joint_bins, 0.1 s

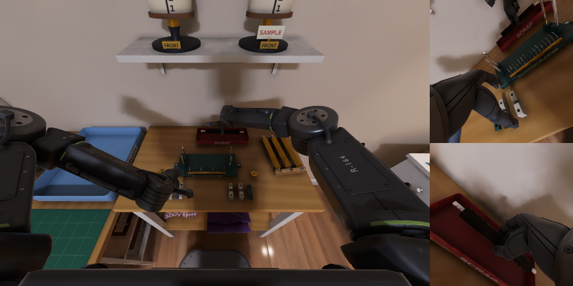R joints 87 9 -116 59 62 -46 71, 675 -36 53, 0 0 -100, 100 0 0, 17, tips 13 25 104, 19 55 105, 5 55 105, -9 35 47, -18 35 43. L joints 97 41 -133 143 27 -82 123, 368 141 69, 0 0 -100, -100 -10 0, 74, tips 13 4 104, 20 -82 106, 5 -83 106, -8 -34 56, -18 -33 50. Torso joints 717. Base. Head 0 49. Camera 134 1 584, 66 0 -76, 0 -100 0

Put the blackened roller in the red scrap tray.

124 126 128 124 126 130 128 7 128 128 128 128 128 128 128 128 128 128 128 128 128 128 128 128 128 128 128 128 128 128 234 128 128 128 128 128 128 128 128 128 128 128 128 128 128 128 128 128 128 128 128 128
